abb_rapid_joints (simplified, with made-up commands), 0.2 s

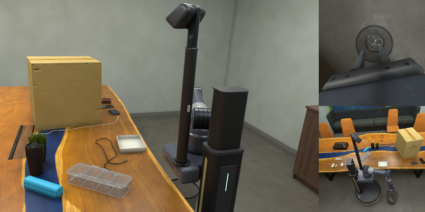R joints 20 89 77 6 -3 -6, 514 -164 512, 28 -11 -95, -35 -94 0, 40. Torso joints 467. Camera -1131 674 1491, 90 -33 -29, -33 -94 6
MoveAbsJ [19.7,88.9,77.0,6.3,-3.4,-5.6], v10, fine, tool0;
g_MoveTo 39.8;
Set_torso [466.7];

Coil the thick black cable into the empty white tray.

MoveAbsJ [19.7,88.9,77.0,6.8,-3.3,-6.1], v10, fine, tool0;
g_MoveTo 79.8;
